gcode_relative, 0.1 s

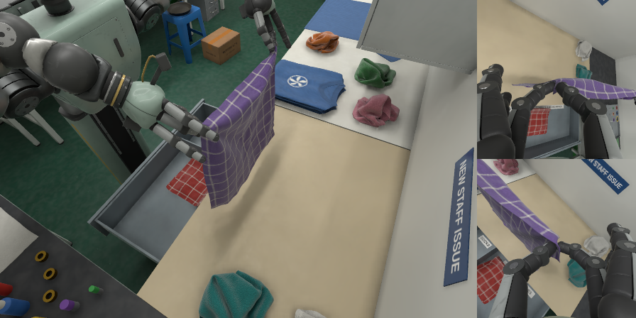R 571 -117 1211, 67 40 -63, 70 -63 34, 0, tips 0 -9 144, 23 78 145, 0 7 145, -23 86 142. L 567 236 1203, 61 -42 -67, 0 -85 53, 0, tips 0 8 146, 23 -81 144, 0 -7 148, -23 -78 145. Base. Camera 835 -377 1592, -32 49 -81, 86 50 -4

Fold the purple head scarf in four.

G4 P0
